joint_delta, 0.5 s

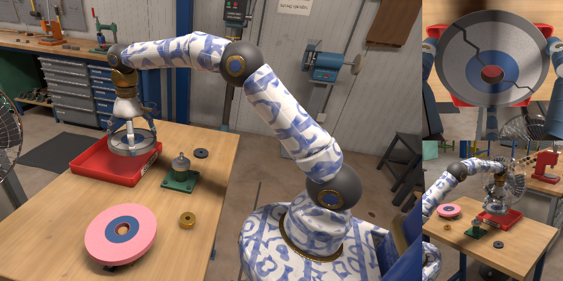R joints 7 44 10 60 -6 78 -68, 637 -23 106, -1 1 -100, 36 93 0, 142, tips 0 -80 146, 69 38 146, -69 38 147. Torso joints 495. Base. Camera 192 469 503, 29 -80 -52, -92 -38 8

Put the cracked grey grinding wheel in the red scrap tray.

R484612496361491520498485t500525505i459479504m541479504 B500500500
